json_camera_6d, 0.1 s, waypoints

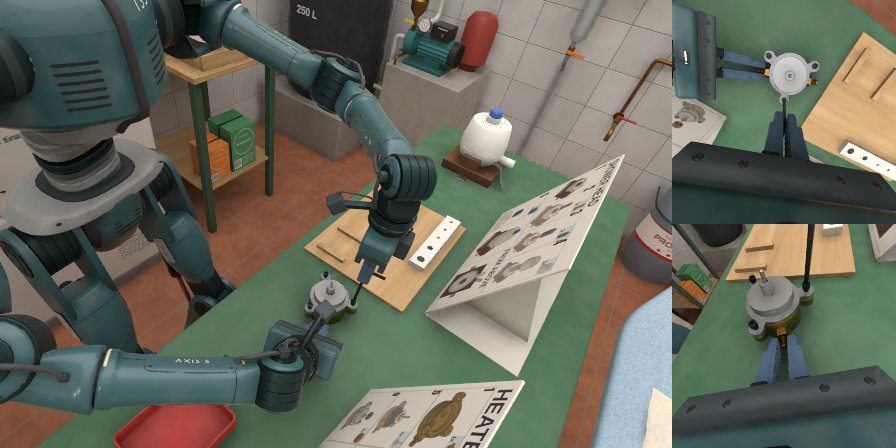R -32 189 725, 20 -6 98, 93 32 -17, 11. L 51 84 686, -22 70 67, 36 -58 73, 5. Base. Camera 652, 12 -72 -68
{"right": {"position": [-0.032, 0.189, 0.725], "rotation": [0.299, -0.947, -0.117, 0.934, 0.315, -0.169], "gripper": 0.011}, "left": {"position": [0.051, 0.084, 0.686], "rotation": [-0.906, -0.405, 0.121, 0.358, -0.584, 0.728], "gripper": 0.005}, "base": [0.000, 0.000, 0.000]}

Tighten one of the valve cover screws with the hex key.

{"right": {"position": [-0.032, 0.189, 0.724], "rotation": [0.299, -0.947, -0.112, 0.932, 0.316, -0.177], "gripper": 0.000}, "left": {"position": [0.051, 0.084, 0.686], "rotation": [-0.907, -0.402, 0.123, 0.358, -0.587, 0.726], "gripper": 0.000}, "base": [0.000, -0.001, 0.000]}
